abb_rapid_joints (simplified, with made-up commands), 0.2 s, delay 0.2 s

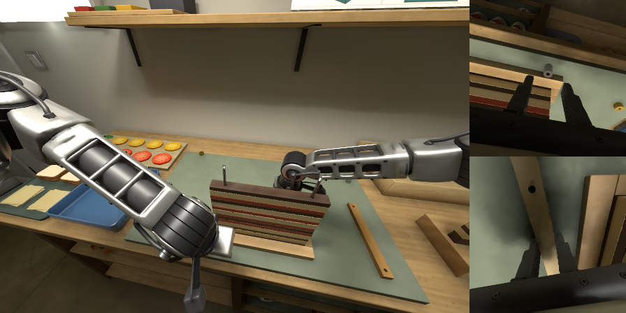R joints 90 36 -115 101 -95 66 -26, 425 -151 33, 0 0 -100, -100 -3 0, 23. L joints 103 21 -117 137 -116 71 -69, 296 53 104, 29 -6 -96, 18 98 0, 43. Torso joints 467. Base. Head 0 38. Camera 127 0 503, 79 0 -61, 0 -100 0
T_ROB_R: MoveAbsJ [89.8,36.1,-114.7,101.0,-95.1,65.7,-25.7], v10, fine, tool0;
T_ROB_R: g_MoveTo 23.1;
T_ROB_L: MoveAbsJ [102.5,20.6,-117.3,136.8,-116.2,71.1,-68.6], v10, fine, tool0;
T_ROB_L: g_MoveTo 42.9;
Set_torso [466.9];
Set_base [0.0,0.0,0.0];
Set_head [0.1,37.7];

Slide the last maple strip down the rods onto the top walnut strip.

T_ROB_R: MoveAbsJ [94.6,37.4,-111.7,102.9,-90.5,70.8,-24.9], v200, fine, tool0;
T_ROB_R: g_MoveTo 0.3;
